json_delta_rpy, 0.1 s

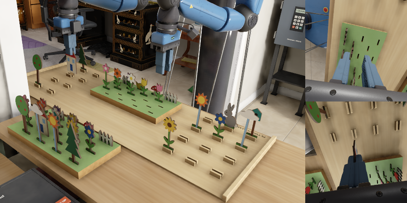R 510 -276 160, 0 -1 -100, -100 1 0, 3. L 407 66 158, 0 -1 -100, 100 2 0, 27. Base. Camera 1197 602 516, -72 -52 -45, -61 79 5

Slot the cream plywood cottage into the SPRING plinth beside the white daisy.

{"right": {"position": {"x": -2.0, "y": 23.7, "z": 0.4}, "grip": 0.00}, "left": {"position": {"x": -3.0, "y": 24.6, "z": -1.4}}}
